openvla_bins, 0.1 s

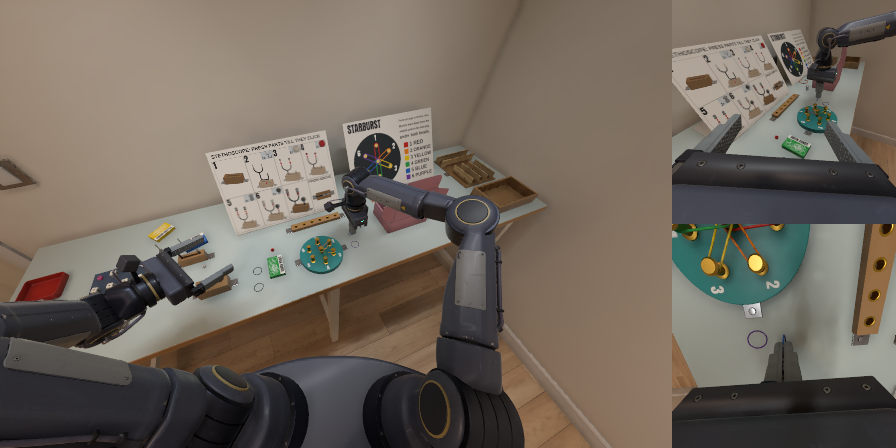R 60 23 832, 0 66 75, -37 -70 61, 0. L -302 75 560, 59 -42 69, 77 55 -32, 110. Base. Camera 673, 0 -66 -75

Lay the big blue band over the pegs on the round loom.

128 128 128 128 128 128 7 128 128 128 128 128 128 255 128 128 128
